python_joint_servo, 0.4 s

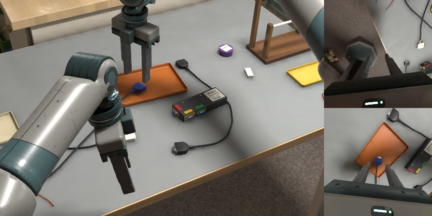R joints -61 134 32 75 122 -63 -65, 667 -508 67, 0 0 -100, -97 24 0, 56. L joints 91 8 -82 99 100 -92 -55, 493 -94 142, -15 -9 -98, 55 -84 0, 54. Torso joints 625. Camera 183 463 860, 29 -70 -65, -92 -39 0
right.servo_j([-1.062, 2.339, 0.550, 1.311, 2.124, -1.092, -1.135])
right.gripper.move(0.056)
left.servo_j([1.589, 0.140, -1.435, 1.723, 1.752, -1.605, -0.962])
left.gripper.move(0.054)
torso.move(0.625)

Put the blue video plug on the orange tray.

right.servo_j([-0.997, 2.361, 0.564, 1.317, 2.142, -1.166, -1.113])
left.servo_j([1.590, 0.139, -1.435, 1.722, 1.751, -1.605, -0.962])
